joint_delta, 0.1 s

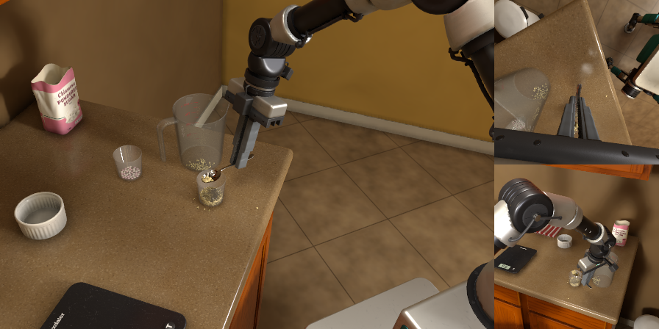R joints -7 45 11 86 10 50 83, 549 206 73, -7 25 -96, -97 -26 1, 7. Torso joints 287. Camera -127 546 728, 66 -35 -66, -43 -90 5

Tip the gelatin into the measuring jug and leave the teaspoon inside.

R599535569495576512396493
